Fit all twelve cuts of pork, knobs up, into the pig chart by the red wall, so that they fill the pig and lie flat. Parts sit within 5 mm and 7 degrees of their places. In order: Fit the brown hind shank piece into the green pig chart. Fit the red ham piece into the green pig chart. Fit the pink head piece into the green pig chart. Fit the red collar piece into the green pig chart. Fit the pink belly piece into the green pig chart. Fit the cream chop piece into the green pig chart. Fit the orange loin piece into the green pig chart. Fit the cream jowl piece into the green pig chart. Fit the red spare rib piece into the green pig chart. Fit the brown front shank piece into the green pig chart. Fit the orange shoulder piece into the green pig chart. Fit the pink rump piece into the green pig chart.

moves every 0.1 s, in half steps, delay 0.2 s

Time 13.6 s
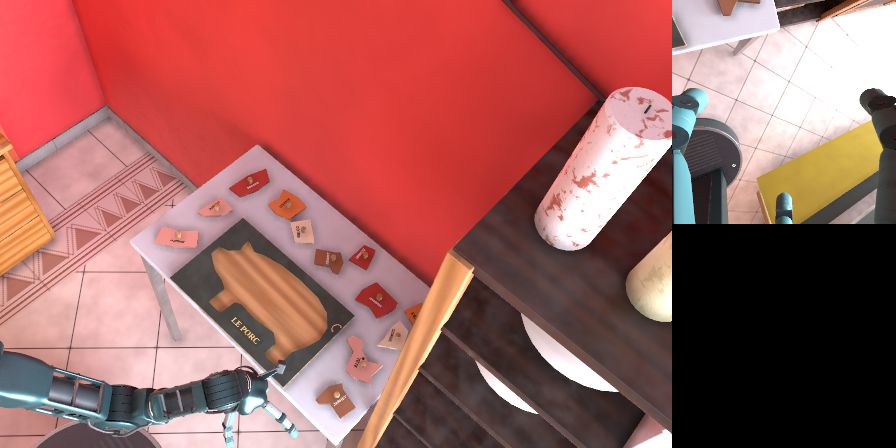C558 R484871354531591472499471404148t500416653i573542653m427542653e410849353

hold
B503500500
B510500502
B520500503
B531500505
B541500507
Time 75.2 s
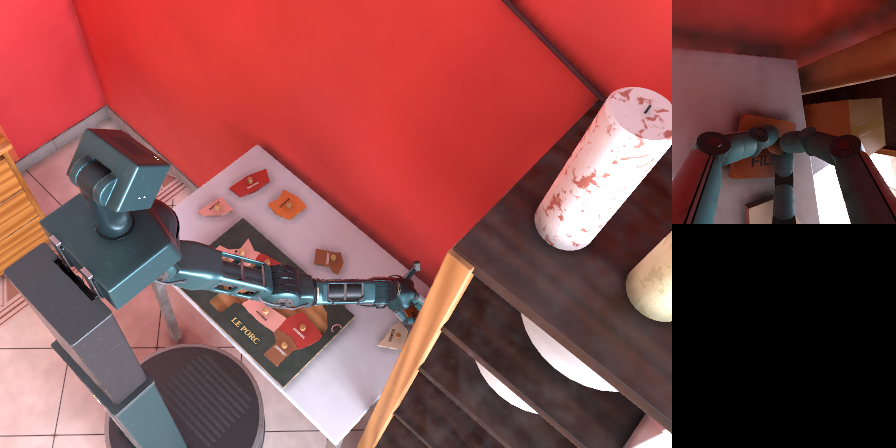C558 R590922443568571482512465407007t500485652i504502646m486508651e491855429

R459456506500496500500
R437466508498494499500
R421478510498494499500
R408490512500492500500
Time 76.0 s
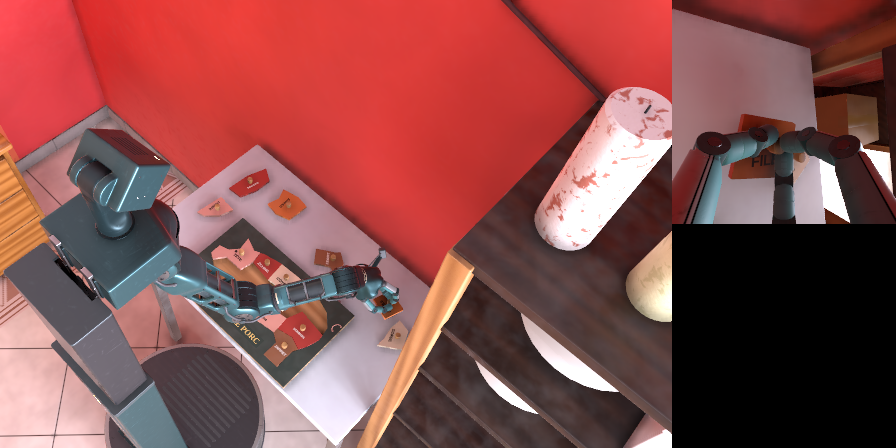C558 R567910447569571487519465408007t500485652i504502647m486508651e466875427

R395502516500490500500m512492494
R396502514500492500500m512492494
R398500515500492500500m512491494
R398500515500490500500m512491493
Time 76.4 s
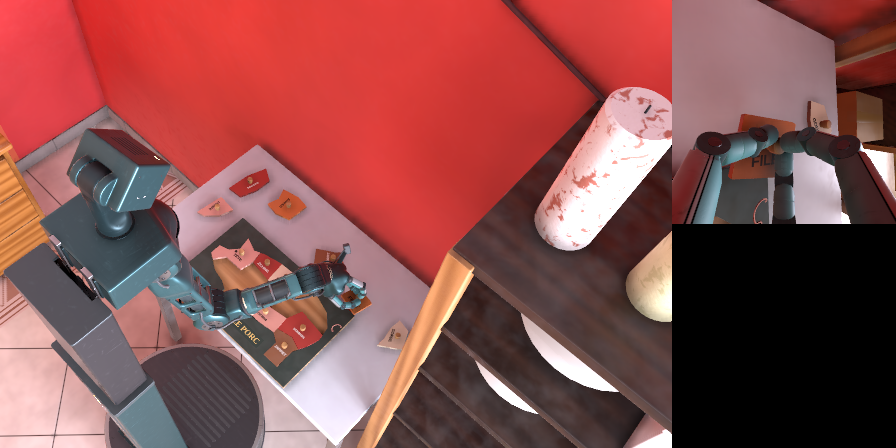C558 R542911450570571493526465410007t500485652i504503647m486508652e447883425

R398500515500490500500m512491493
R408502512500492500500m512491493
R422506509500492500500m512491493
R441514508m511491493
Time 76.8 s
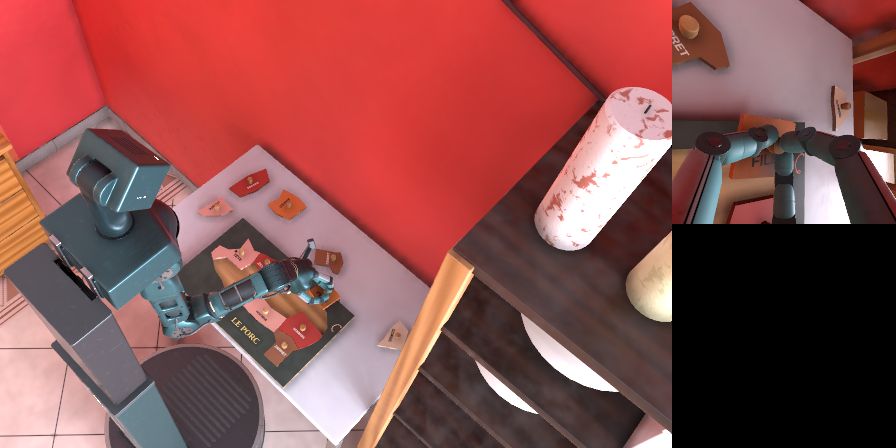C558 R520910454571571497532465412007t500485652i504503647m486508652e428886421

R459522506500496500500m511491493
R477526504m511491493
R489524502m511491493
R496514500m511491493
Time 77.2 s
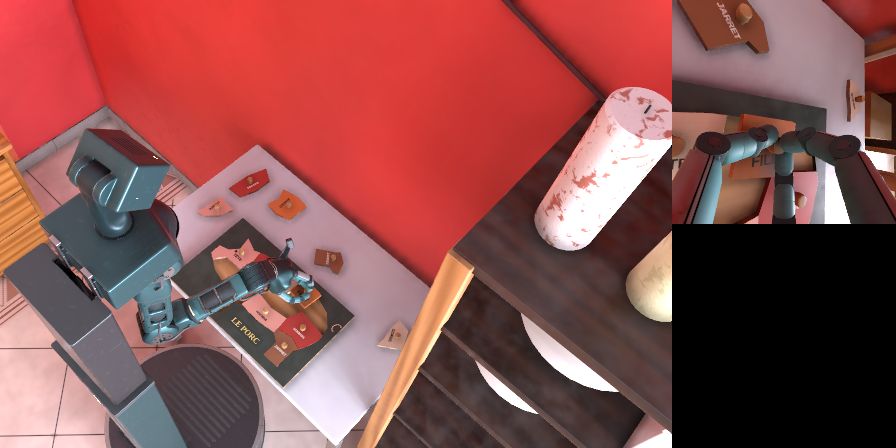C558 R508914455571570500535464414007t500485652i504503647m486508652e416885416

Rm511491493
Rt499510495m511491493
Rt499510495m511490493
Rt499510495m511490493
R500504500t499510495m511490493
R499508502499498497500t499510495m511490493
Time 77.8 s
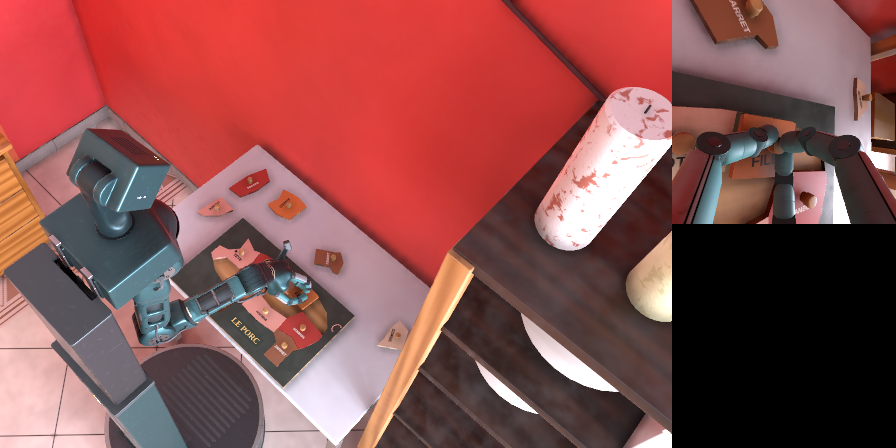C558 R507916455571570500535465413007t500485652i504503647m486508652e413885415

R499512502t499510495m511490493
R500512500t499510495m511490493
R501510503t499510495m511490493
R502508507t499510495m511490493
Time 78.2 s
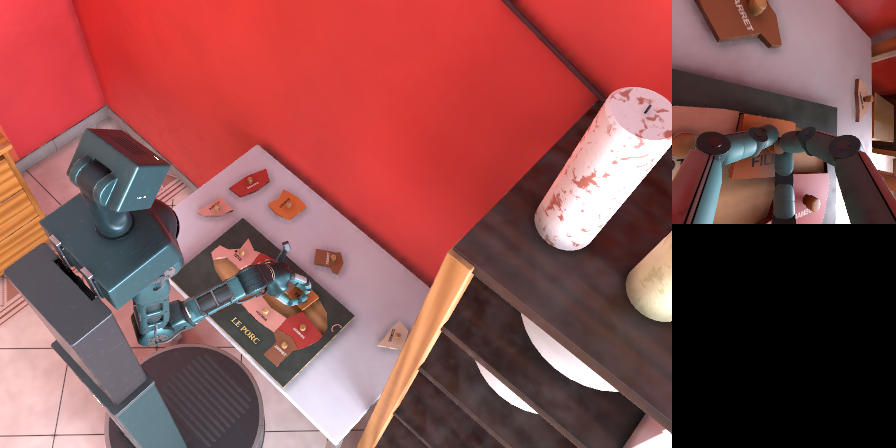C558 R507918455572570500536464414007t500485652i504503647m486508652e413885414

R500508504t499510495m511490493
R499506502t499510495m510490493
R500504500t499510495m510490493
Rt499510495m510490493
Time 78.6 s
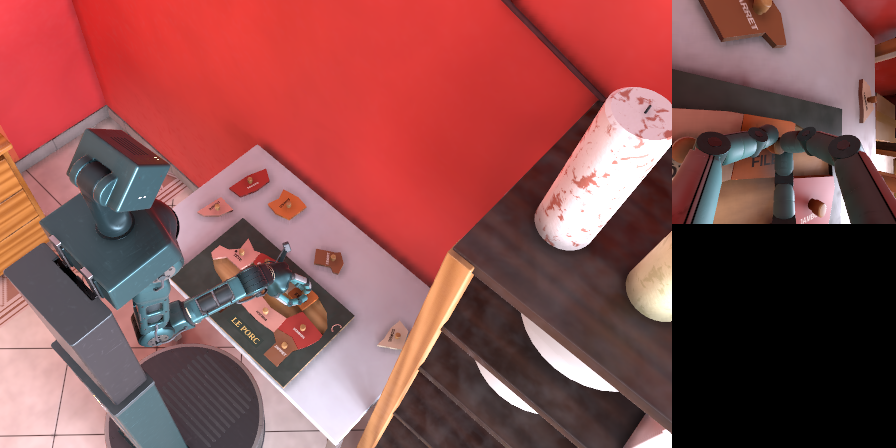C558 R507920456572570500536464414007t500485652i504503647m486508652e413885414

Rm510490494
Rm510490494
Rt499508497i499500500m508492496
Rt500503499m503497499
R500500500t500499500i501500500m499500500
Rt500499500i501501500
R502496501t500498499i502501500m499501499
R502486501t500498499i503502500m498501499
R503474499500502500500t500494500i508504502m495503500
R512466496500506500500t500489501i515509504m490506500
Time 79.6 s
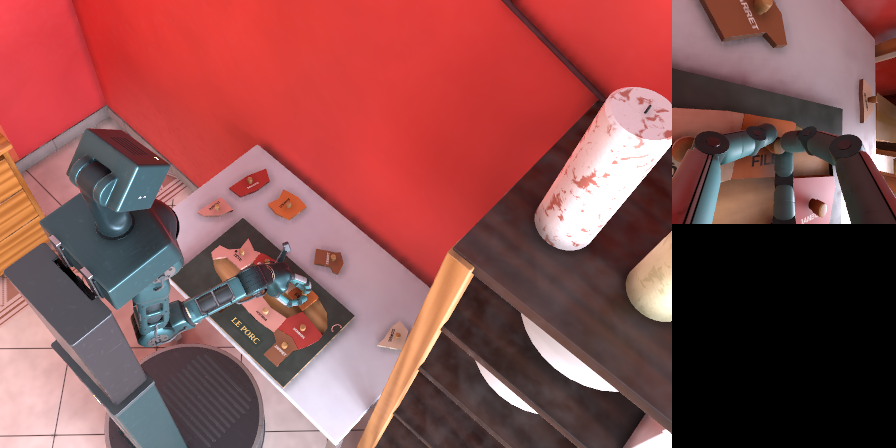C558 R507920456572570500536464414011t500483652i505503647m484509652e413885414

R522464493500512500500t500484501i520512505m486508501
R539474487499522502500t500486501i519511504m488507501
R553486484501528503500t500491500m492505500
R565494480501534503500i507504501
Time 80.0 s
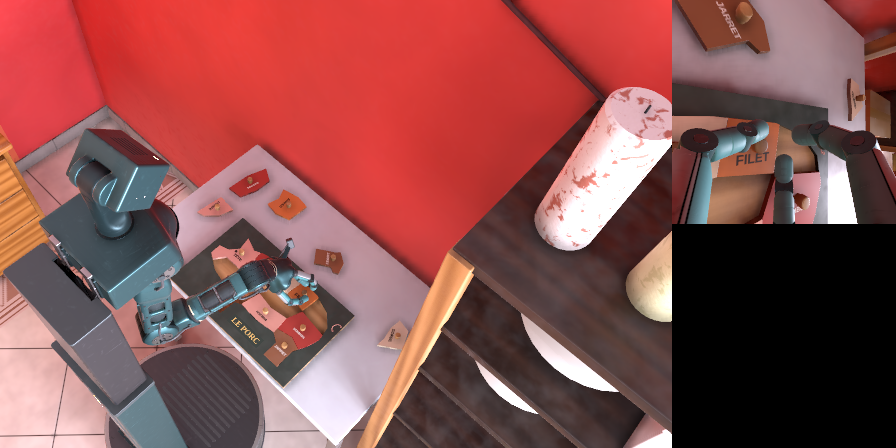C558 R509914456572570498533464413029t500475652i515509649m478513652e416885416

R570498480501538503500
R572498478501538503500i502501500
R571500476504538501500
R571500476504538501500
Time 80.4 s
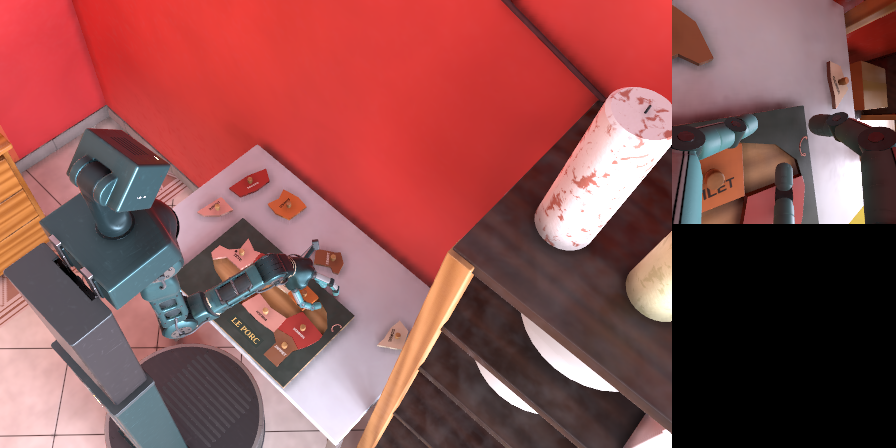C558 R521911451568571483514465407056t500463653i530518652m468518652e428886421

R572500478501538503500
R572498478501538503500
R573498477501540503500
R573498477504540501500
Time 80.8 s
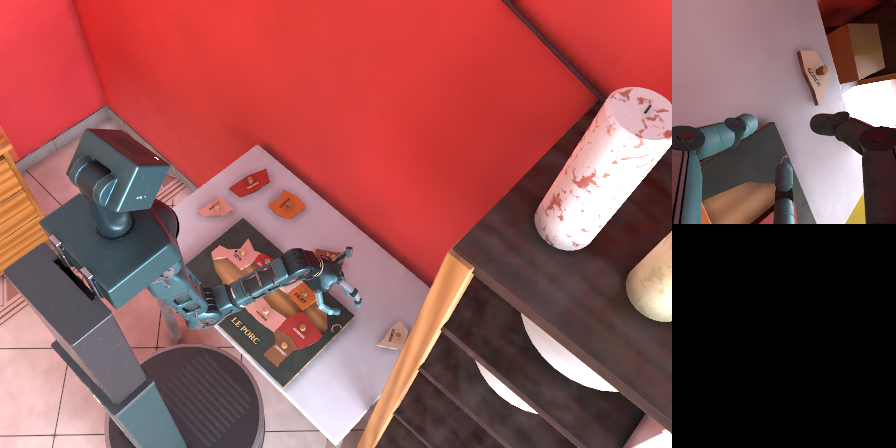C558 R536912446559573466488467407057t500463652i532518652m468519652e443884427

R573498477504538501500
R573500477501536503500
R571500478501536503500
R564502479502534501500
